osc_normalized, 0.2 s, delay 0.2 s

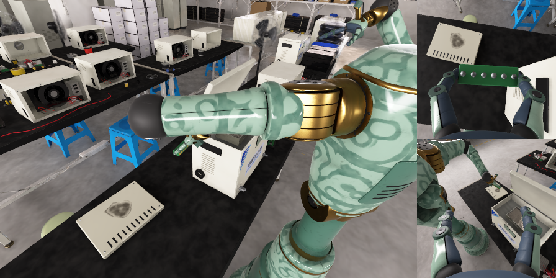R 327 -108 675, -17 88 -45, 98 17 -3, 83, tips 0 -50 96, 0 49 97. L 321 368 331, 40 48 -78, 77 -64 0, 66, tips 0 42 97, 0 -35 97. Camera -250 397 803, 78 -17 -61, -20 -98 3

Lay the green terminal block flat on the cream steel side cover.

[0.000, 0.000, 0.000, 0.000, 0.000, 0.000, -1.00, 0.000, 0.000, 0.000, 0.000, 0.000, 0.000, -0.046, 0.274, -0.122, -0.001, 0.002, 0.025, -0.24, 0.000, 0.000, 0.000, 0.000, 0.000, 0.000]
